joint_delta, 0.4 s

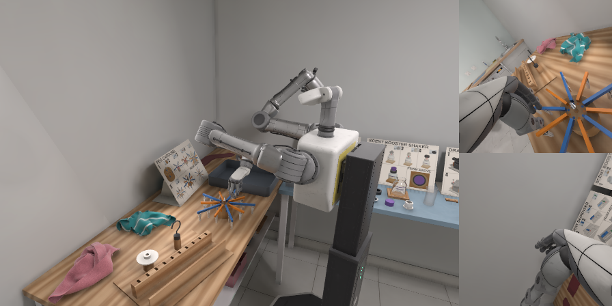R joints 90 10 47 131 -54 -98 65, 439 -543 653, 95 -30 8, -24 -88 -42, 104, tips 9 -10 133, 25 112 135, 7 113 135, -11 113 131. L joints 98 26 -103 100 -84 100 -2, 455 76 153, -3 6 -100, -3 -100 -6, 15, tips 16 -35 134, 25 -66 136, 7 -66 136, -11 -44 71. Torso joints 773. Base. Camera -325 1138 893, 57 -74 -36, -79 -61 0

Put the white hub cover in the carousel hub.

Rt500500500i500500500 L501501501499502502499501t500501500i500497500m500501499r500500500 B500500500
